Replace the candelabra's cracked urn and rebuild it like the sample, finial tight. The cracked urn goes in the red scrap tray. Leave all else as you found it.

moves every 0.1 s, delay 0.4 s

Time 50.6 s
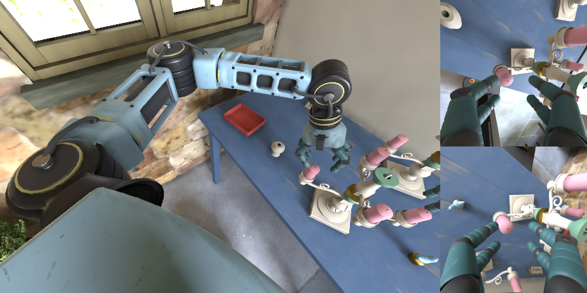C554 R624598278467593518418463544047t519469631i519531631m481531631r481469631e617545195 L566597309533593483582463456046t519531631i519469631m481469631r481531631e474550336

R499506500 L499507501
R499514500 L499515501
R499520500 L499521500
R499528499 L499528500
R499532499 L499533499
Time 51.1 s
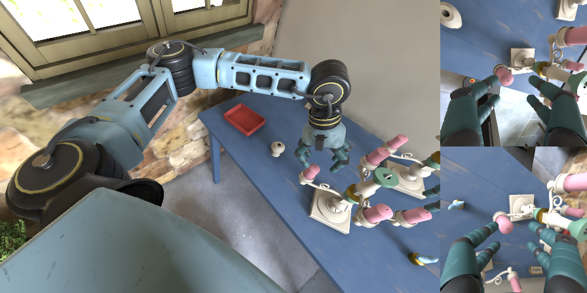C554 R624598278467593518418463544047t519469631i519531631m481531631r481469631e617545196 L566598309533593483582463456046t519531631i519469631m481469631r481531631e473550336

R499535499 L499535499
R499535499e501509505 L498535499
R499532500e500507506 L498532500500500500500
R498527500t500505500i500495500m500495500r500505500 L498527500t500495500i500505500m500505500r500495500
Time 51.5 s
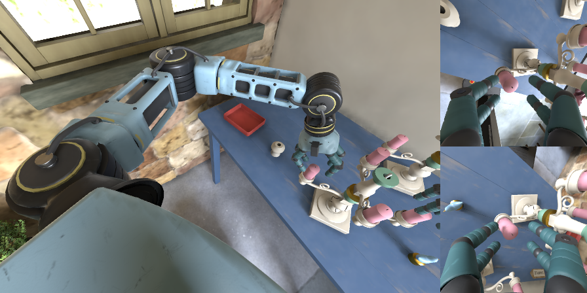C554 R625605278467593518418463544047t519469631i519531631m481531631r481469631e618547196 L566605309533593483582463456046t519531631i519469631m481469631r481531631e473552336

R498519500 L498520500
R498513499t500505500i500495500r500505500 L499513499t500495500i500506500m500506500r500495500
Rt500506500i500495500m500495500r500505500 L499507499t500495500i500506500m500506500r500494500
Rt500506500i500495500r500505500 Lt500495500i500506500m500506500r500494500
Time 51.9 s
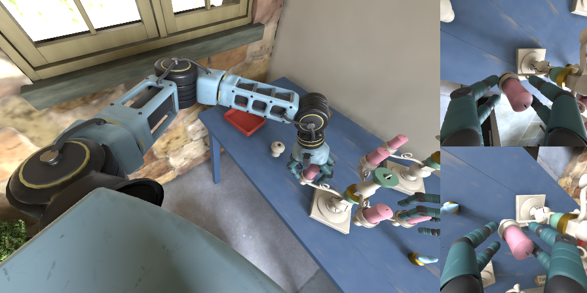C554 R625617278467593518419462544046t519469631i519531631m481531631r481469631e618550197 L566617309533593483582463456046t519531631i519469631m481469631r481531631e474558336

Rt500506500i500495500m500495500r500505500 Lt500495500i500506500m500506500r500494500
Rt500506500i500495500m500496500r500505500 Lt500495500i500506500m500506500r500494500
Rt500506500i500495500m500496500r500505500 Lt500495500i500500499m500506500r500494500
Rt500501500i500495500m500496500r500505500 Lt500499500m500501500r500494500
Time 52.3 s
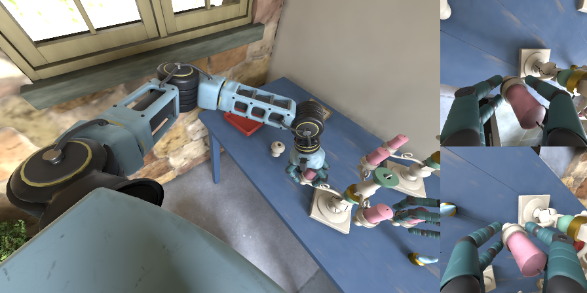C554 R625621278467593518418463544033t519476631i519525631m481525631r481475631e618552198 L566621309533593483582463456032t519524631i519476631m481476631r481525631e474560335

Rt500502499i500499500m500499500r500501500 Lt500498499i500503499m500503499r500498499
Rt500513494i500482492m500482493r500518493 Lt500487495i500522493m500520492r500482493
Rt500524488i500467482m500467483r500533482 Lt500476489i500538481m500536480r500467481
Rr500532483 Lt500470483i500545470m500544469r500458470
Rt499521490i500470484r500530484 Li500543471m500542470r500460471
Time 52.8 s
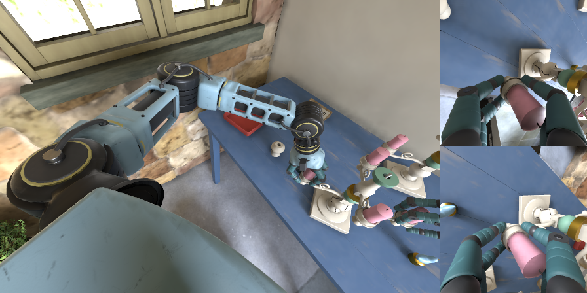C554 R625621278467593518418463544023t519481632i519520632m481521631r481480631e618552198 L566621309533593483582463456026t519520632i519477631m481480632r481518632e474560335

Rt499522490i500468483m500469484r500531483 Lt499472485r500461472
Rt499525488i500465479m500465480r500535479 Lt499473486r500461473
Rt499521491i500471485m500471485r500529484
hold
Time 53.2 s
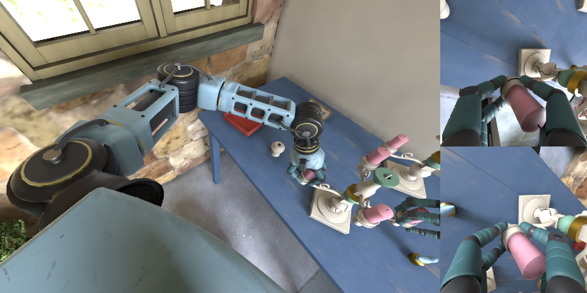C555 R624622278467593518419462544017t519484630i519517630m481518630r481483630e617552197 L566622309533593482582463456018t519516630i519482631m481484631r481515630e474560335

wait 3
R499497499 L497498500
hold
hold
R499497499t500523488i500467481m500467481r500533480
Rt500526486i500463477m500463477r500537477 L498498500
Rt499528484i500460473m500460473r500540473
hold
Rr500539473 L497497500
R499497499 L497496500
R499493499 L497493500
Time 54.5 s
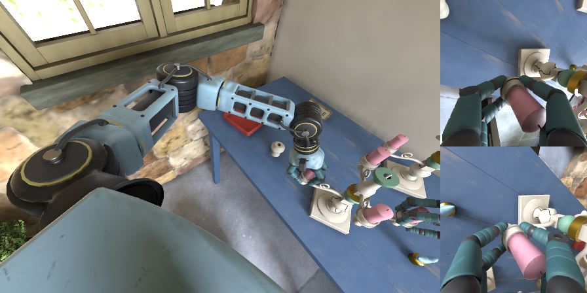C555 R624621278466592518419462544016t519485630i519517630m481518630r481484630e617552197 L566621309533593482581462456018t519516629i519482631m481484631r481514630e473560335

R499488499 L498489500
R499481499 L498482500
R499473499 L498473500
R499463499 L498464501
R499456499 L498456500
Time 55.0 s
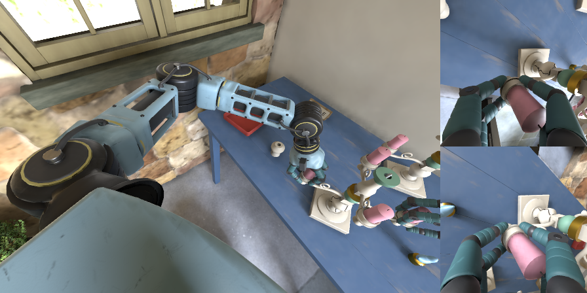C555 R624621278466592518419461544016t519485630i519517630m481518630r481484630e617552197 L566621309533593482581462456018t519516629i519482631m481484631r481514630e473560335

R499451499e499484499 L497451500
R498449499e499482501 L497449500
R499447499 L498448500
R499447499 L498448500t499474486m501542469r501461473
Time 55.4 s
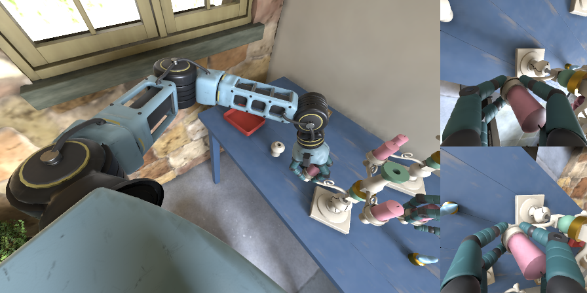C555 R624615278466592518419461544016t519485630i519517630m481517630r481484630e617550196 L566615309533593482581462456018t519516629i519482631m481484631r481514630e473557336

R499447499 L498448500e506473497
R498447499 L498448500
R498450499 L498450500
R498453499 L498454500
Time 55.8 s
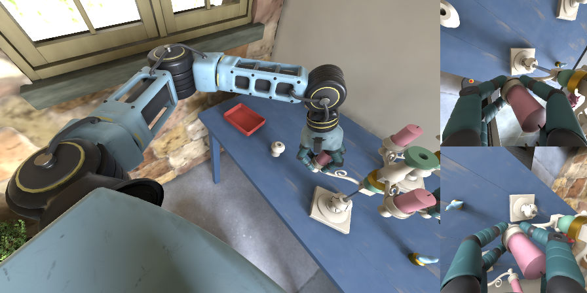C555 R624598278466592519419462544016t519485630i519517630m481517630r481484630e617545195 L566598309533593482581462456018t519516629i519482631m481484631r481514630e473551336

R498462499 L497462500
R499472499e498487508 L498472500
R499481499t500523489i500466481m500466481r500533480 L497481500
Rt500522489i500467481m500467481
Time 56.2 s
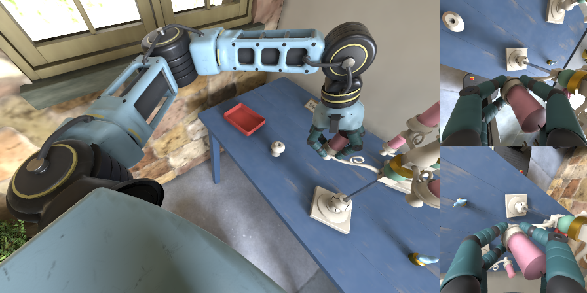C554 R624581278466592519419462544016t519485630i519517630m481517630r481484630e617540196 L566581309533593482581462456018t519516629i519482631m481484631r481514630e474542335

Rt499525487i500463477m500463477r500536476
Rt499527485i500460473m500460473r500539472
hold
Li501542470m501542469r501461473
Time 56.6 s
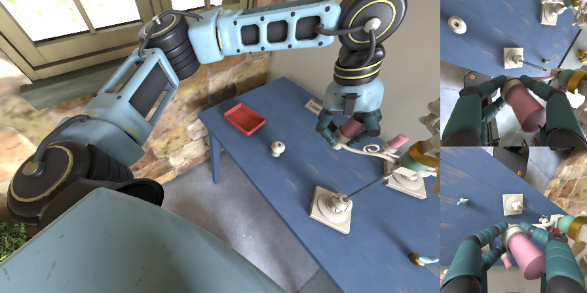C554 R624571278466592518419461544016t519485630i519517630m481518630r481484630e616536197 L566571309533593482581462456018t519516629i519482631m481484631r481515630e475538334

Rr500539473
R498498496499499498500 L497499497t499474487i501542471m501542469r501461474
R498498493 L497499494501499501500i501542471m501542469r501461474
R498499486 L497501487i501542471m501542469r501461474
R499502480 L498504481i501542471m501542469r501461474
R501508473 L499509474i501542471m501542469r501461474
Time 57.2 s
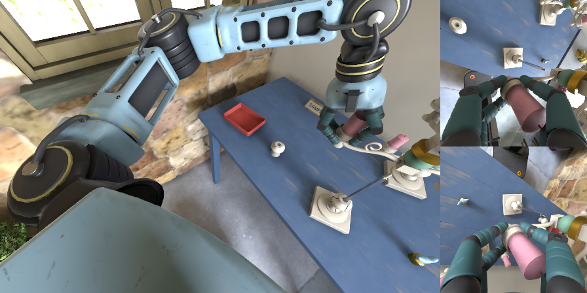C555 R624570278466592518419461544016t519485630i519517630m481517630r481484630e616536197 L566570309533593482581462456017t519516629i519482631m481484631r481515630e475538334

R502515468 L501516469i501542471m501542469r501461474
R504524464 L503525466i501542471m501542469r501461474
R506532463499500498500 L504533465i501542471m501542469r501461474
R507541465 L505541466i501542471m501542469r501461474
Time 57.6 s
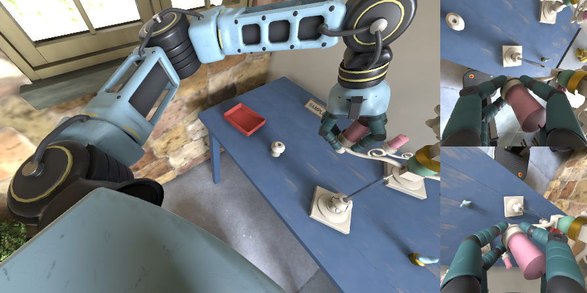C555 R624571273466592518418462544016t519485630i519517630m481517630r481484630e616537194 L566571305534593482582462456018t519516630i519482631m481484631r481515630e475537334

R508546467 L506547468i501542471m501542469r501461474
R509550470 L506551471i501542471m501542469r501461474
R509552472 L506553473t498474487i501542471m501542469r501461474
R509553473 L507554475i501542471m501542469r502461474
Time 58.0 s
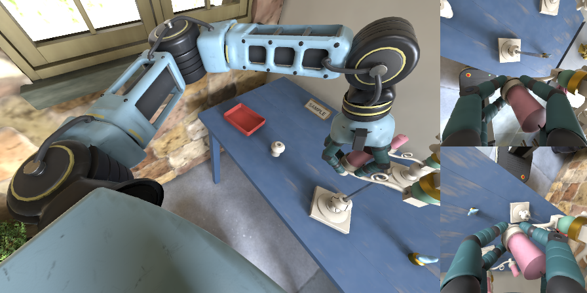C554 R626579263467592518418462544016t519485630i519517630m481517630r481484630e615541184 L568579294534593482582462456018t519516630i519482631m481484631r481515630e479539333

R509554474 L507555476i502542471m501542469r502461474
R510554475 L507555477i502542471m501542469r502461474
R510554476 L507556478i502542471m501542469r502461474
R510555477 L507556479i502542471m501542469r502461474
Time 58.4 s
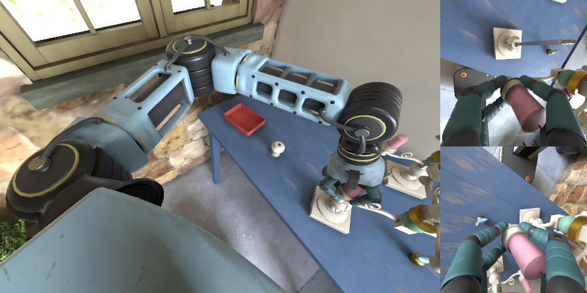C554 R630596254467592518418462544016t519485630i519517630m481517630r481484630e613547176 L571596285533593482582462456018t519516630i519482631m481484631r481515630e485545332

R510555478 L507555480i502542471m501542469r502461474
R510552480e503506504 L506552481i502542471m502542469r502461474
R509548481e503505507 L505549483i502542471m502542469r502461474
R507541484 L503543486i502542471m502542469r502461474
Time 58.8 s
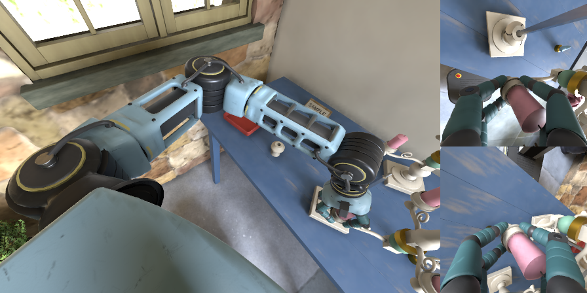C554 R633614246466592518419462544016t519485630i519517630m481517630r481484630e612550171 L575614277533593482582462456018t519516630i519482631m481484631r481515630e491554329

R506535487 L501537489i502542471m502542469r502461474
R504529491 L500530492i502542471m502542469r502461474
R503523493 L498524495i502542471m502542469r502461474
R501517496 L497518498i502542471m502542469r502461474
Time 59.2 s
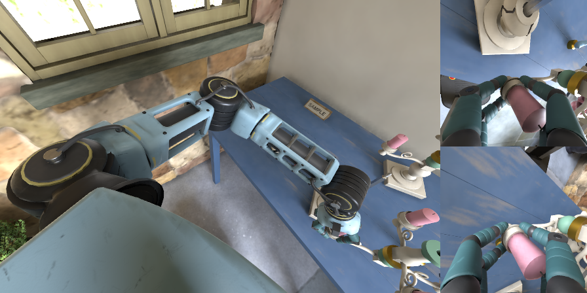C554 R636632240466592518419461544016t519485630i519517630m481517630r481484630e612553172 L578632271533593482582462456018t519517630i519483631m481484631r481515630e496562323

R501513497 L497514499i502542471m502542469r502461474
R500509498 L496511500i502542471m502542469r502461474
R500507498 L496508500i502542471m502542469r502461474
R500504498 L496506500i502542471m502542469r502461474
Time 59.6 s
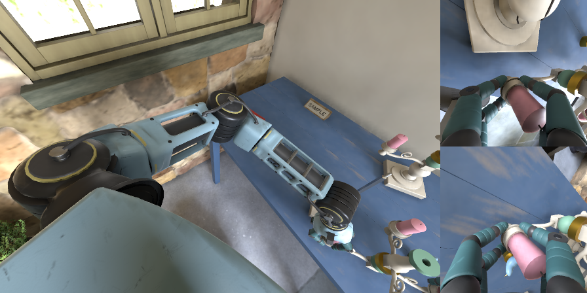C554 R637642238466592518418462543016t519485630i519517630m481517630r481484630e613555174 L579642269534592482582462456018t519517630i519483631m481484631r481515630e499568320

R500502499 Li502542471m502542469r502461474
Rt499527486i501460474m501460473r501539472 Li502542471m502542469r502461474
Li502542471m502542469r502461474
Li502541471m502542469r502461474
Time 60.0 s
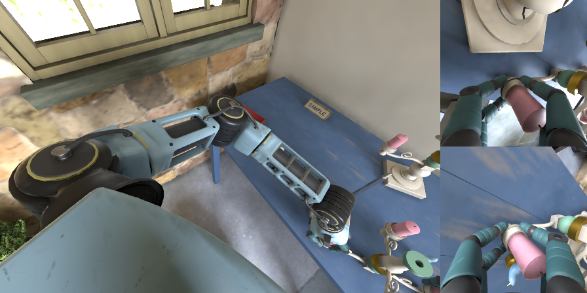C554 R637645237466592518418462544016t519485630i519517630m481517630r481484630e613556176 L579645269534592482582462457018t519517630i519483631m481484631r481515630e499571318

Li502541471m502542468r502461473
R500499498 Li502541471m502542468r502461474
Li502541471m502542468r502461474
R500500498t499514494i501478490m501477490r501523489 L497502500t499486495i501524489m501524488r501478490
Rt500499500i500499500m500499500r500499500 Lt500499500i500499500m500499500r500500499
R500500499t500498500i500502500m500502500r500498500 Lt500502500i500498500m500498500r500502500
R500500499t500496500i500503500m500503500r500496500 L497502500t500503500i500496500m500496500r500503500
Rt500489500i500510500m500510500r500490500 Lt500510500i500490500m500488500r500511501
Rt499485500i500514500m500514500r500486500 Lt499513500i500487500m500485500r500515501
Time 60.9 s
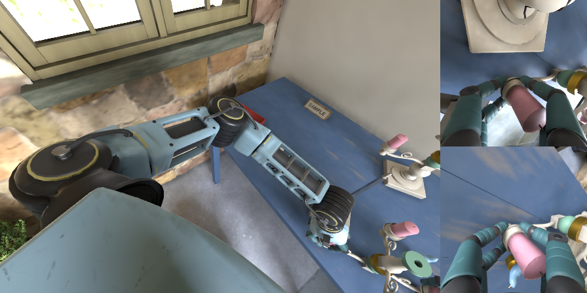C554 R638646238466592518418462543016t519485630i519517630m481517630r481484630e613556176 L579646269534592482581462457018t519517630i519483631m481484631r481515630e499571318

Rt499490500i500514500m500514500r500490500 Lt499514500i500491500m500489500r500515500
Ri500506500m500505500r500495500 Lt500504500m500495500r500507500
Rt500499501i500500501m500499501 Lm500499500r500501500
Lt500497500
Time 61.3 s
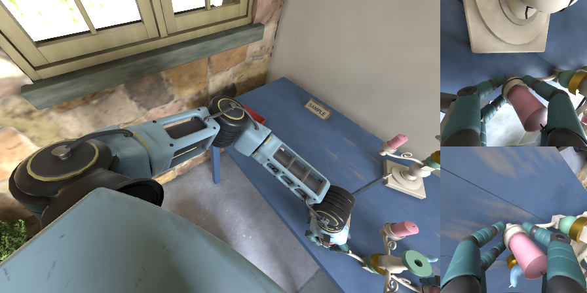C554 R638646237468593518418463544027t519479630i519522630m481523630r481478631e614556177 L579646269533593483582463456029t519523631i519478631m481479631r481521630e500571318

hold
R499498500m500499500 L499498499
R499493500 L499494500
R498486500 L498487500
